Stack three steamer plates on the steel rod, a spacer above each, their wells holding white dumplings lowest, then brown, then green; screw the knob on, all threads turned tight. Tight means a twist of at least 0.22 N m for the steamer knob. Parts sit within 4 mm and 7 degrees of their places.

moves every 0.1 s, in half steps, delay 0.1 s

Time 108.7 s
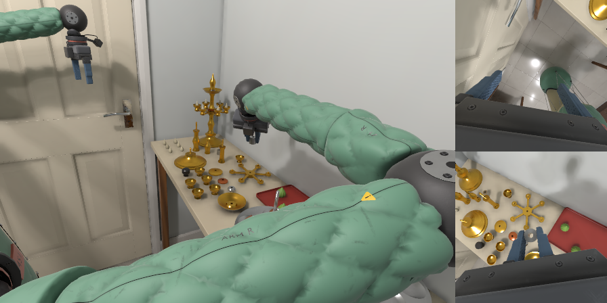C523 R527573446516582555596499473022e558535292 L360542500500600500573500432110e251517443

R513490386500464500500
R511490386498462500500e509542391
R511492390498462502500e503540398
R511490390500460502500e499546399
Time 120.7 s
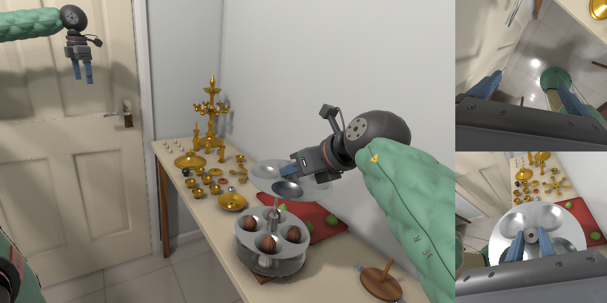C523 R536564376464565567588500547026e550566219 L360542500500600500573500432110e251517443

R482522501
R492522499
hold
hold
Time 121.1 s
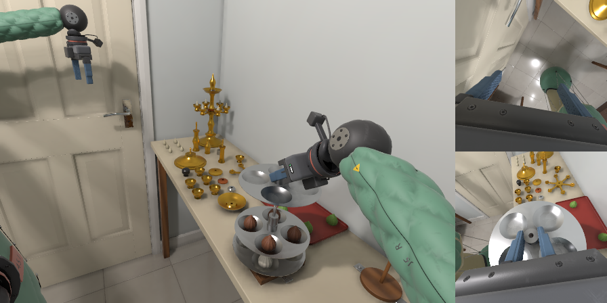C523 R533568377464565567588500548026e550567218 L360542500500600500573500432110e251517443

hold
hold
R499496496
hold
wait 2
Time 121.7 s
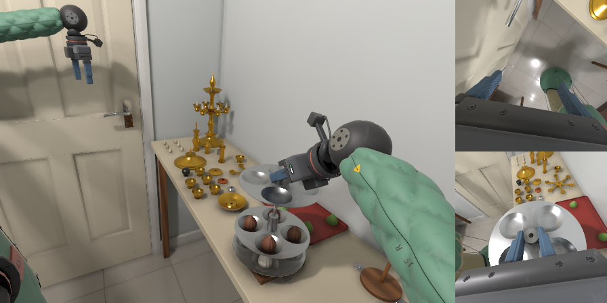C523 R533568376464565567588500548026e549567218 L360542500500600500573500432110e251517443

R500508498
R500518498
R500520498
R500520498
R497520496
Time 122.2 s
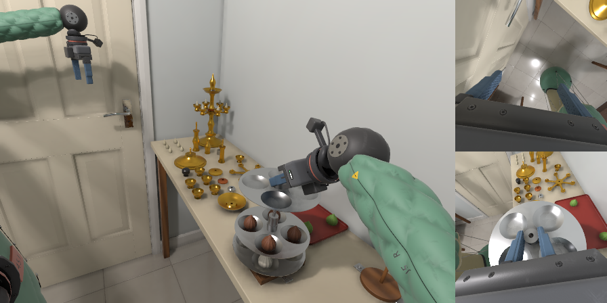C523 R534572376464564567588500548026e549568217 L360542500500600500573500432110e251517443

R497516496
R500508498
hold
hold
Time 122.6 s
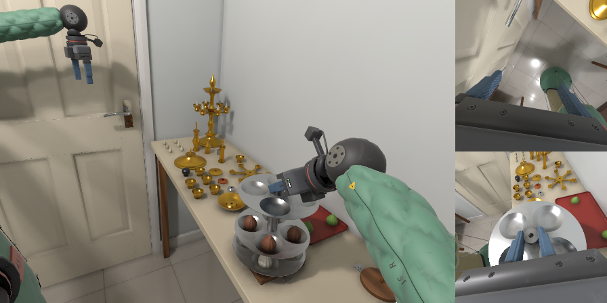C523 R534575376464565567588500548026e549569217 L360542500500600500573500432110e251517443

hold
R498514498
R498534498
R500550498
R500550498e499508494
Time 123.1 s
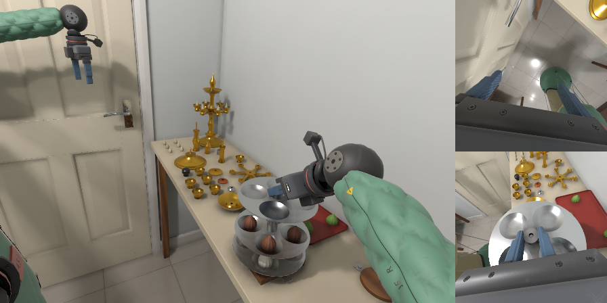C523 R534580376464565567588500548026e549571216 L360542500500600500573500432110e251517443

R499540496e499504496
R498522498e502504500
R498510498e503502504
Re503500504
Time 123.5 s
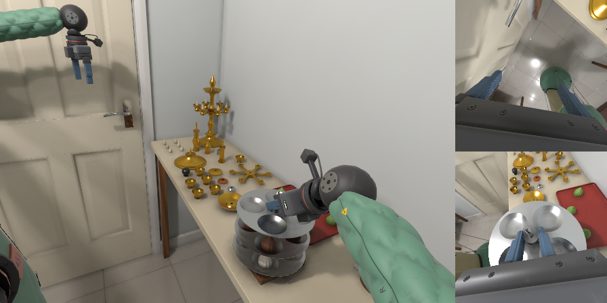C523 R533589376464564567588500548026e548572215 L360542500500600500573500432110e251517444

hold
hold
R500498498500500500520
hold
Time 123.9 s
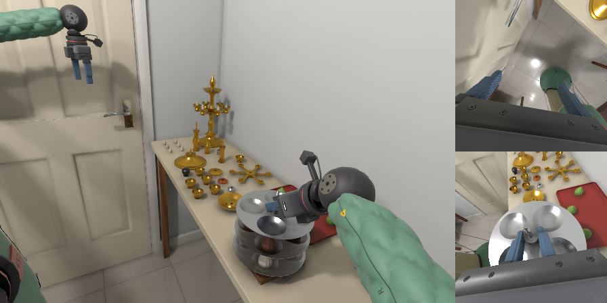C523 R534589376464564567588500548026e548572215 L360542500500600500573500432110e251517444

hold
hold
hold
hold
R503480491500500500494
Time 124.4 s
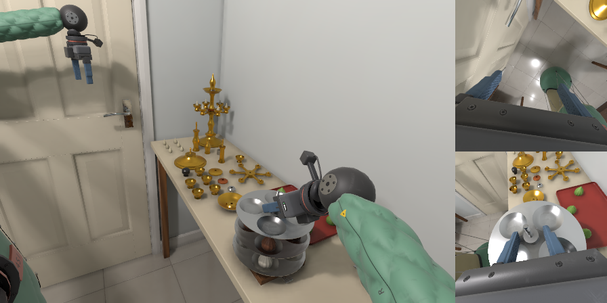C523 R534589376464564567588500547046e548572215 L360542500500600500573500432110e251517444

R507462484
R517440479
R528426477
R549440489
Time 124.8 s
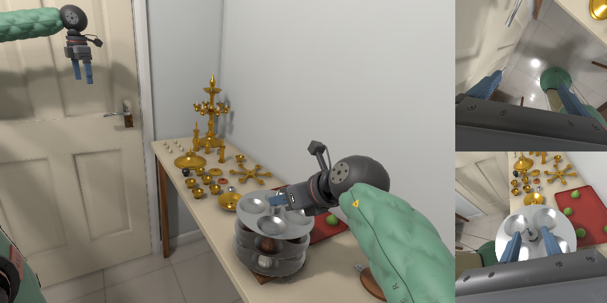C523 R538577373464564567588500547040e547571213 L360542500500600500573500432110e251517444

R566470509
R576502529500498500500e522484543
R581526543498496498500e527486552
R576538552497494496500
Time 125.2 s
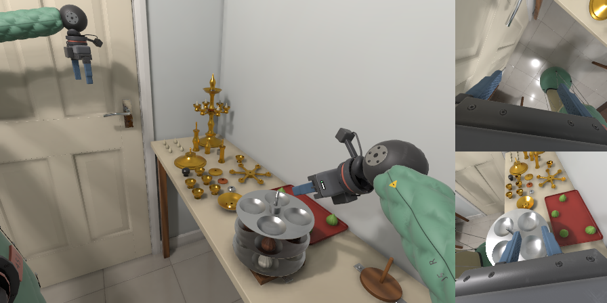C523 R553576378463565566587500549040e551568221 L360542500500600500573500432110e251517443

R566550555495492495500
R552558556491488493500
R541564558488484492500
R523560551490482492500
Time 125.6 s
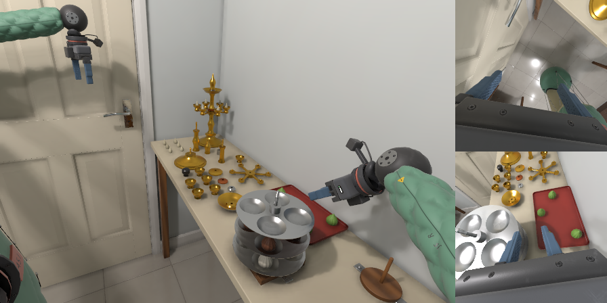C523 R566589390459570558582500557040e558568237 L360542500500600500573500432110e251517443

R510552543493484493500e523496571
R503540530493488493500
R499534518495492495500
R498548514497492496500
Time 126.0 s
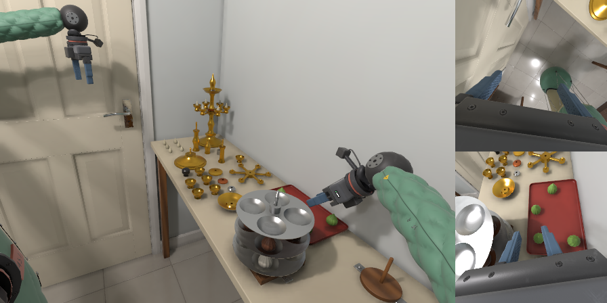C523 R567599398457575550576500565040e561568247 L360542500500600500573500432110e251517443

R498564513497494496500
R499560508
R498546502
R500520498500500500500
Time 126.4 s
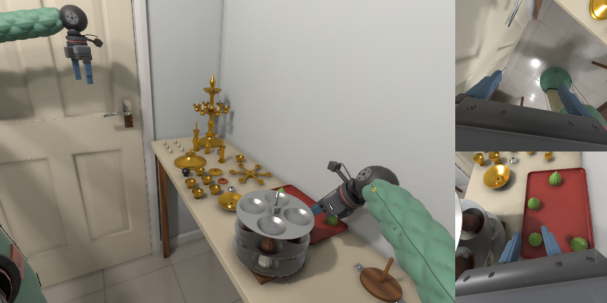C523 R567612400457576548574500567040e562571250 L360542500500600500573500432110e251517443

hold
hold
hold
R500510498
R502526500e502500512
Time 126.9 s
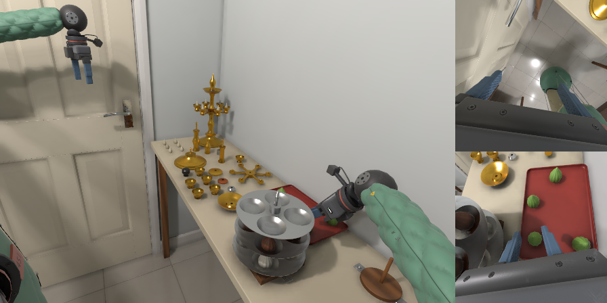C523 R567613400457576548574500567040e562572250 L360542500500600500573500432110e251517443

R502536500e504506511
R500536498
R499532496
R499528496
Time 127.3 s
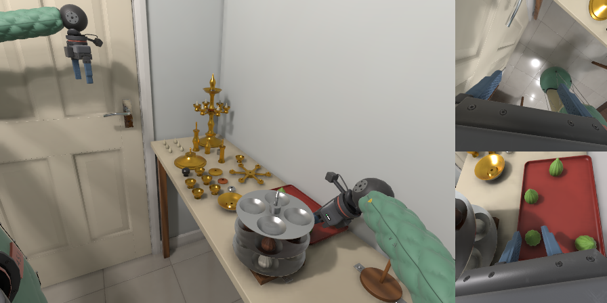C523 R567621400457576548574500567040e563574251 L360542500500600500573500432110e250517444

R500508500
hold
hold
hold
R500498498500500500490
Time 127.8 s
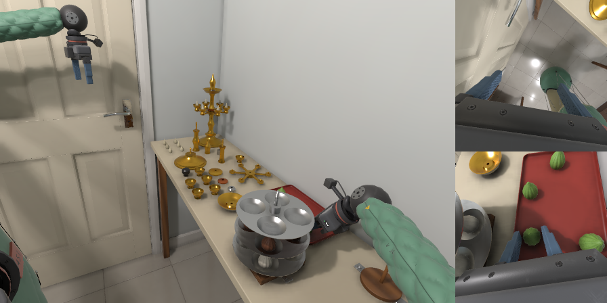C523 R568623400457576548574500567040e563574251 L360542500500600500573500432110e250517444

hold
hold
hold
hold
hold
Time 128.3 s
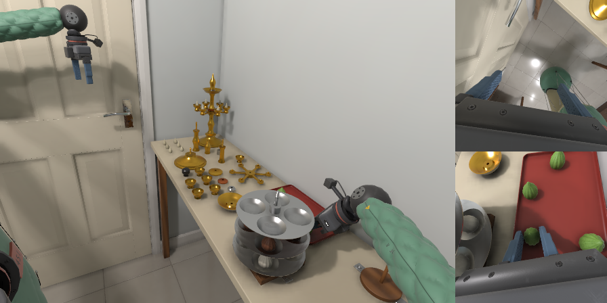C523 R568623400457576548574500567031e563574251 L360542500500600500573500432110e250517444

R498478498
R497456496
R499428496
R501406494
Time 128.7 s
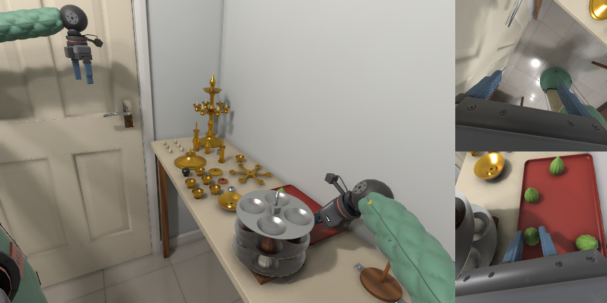C523 R568615400457576548574500567031e562572250 L360542500500600500573500432110e250517444

R502392486e498464502
R501398473
R498406452
R490418431
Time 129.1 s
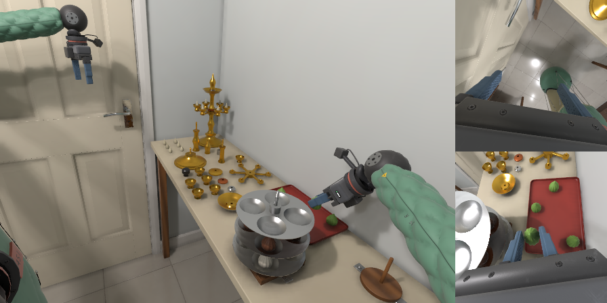C523 R568594394457577548574500567031e561566246 L360542500500600500573500432110e250517444

R470438422
R448452422
R431470431500498500500e477500439
R427482442
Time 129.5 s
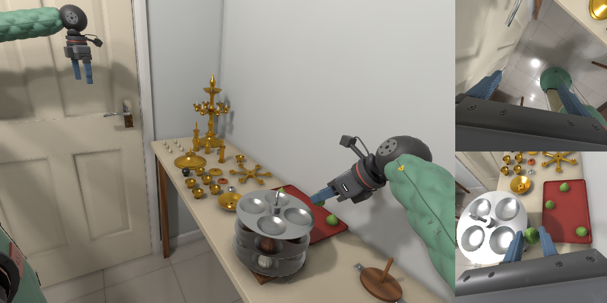C523 R558583379457576548574500567031e556566231 L360542499500600500573500432110e250517444

R438492460
R457502475
R473518484
R482532489
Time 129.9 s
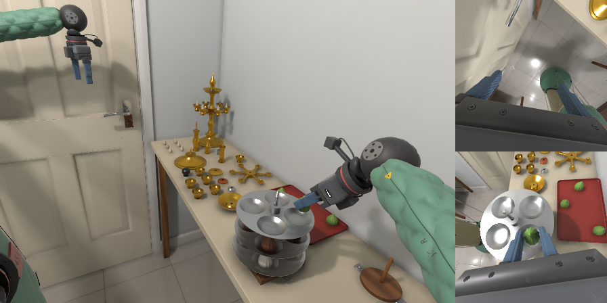C523 R548584372457577548574500567031e553567224 L360542500500600500573500432110e251517444

R488532492
R495522495
R498510498
hold
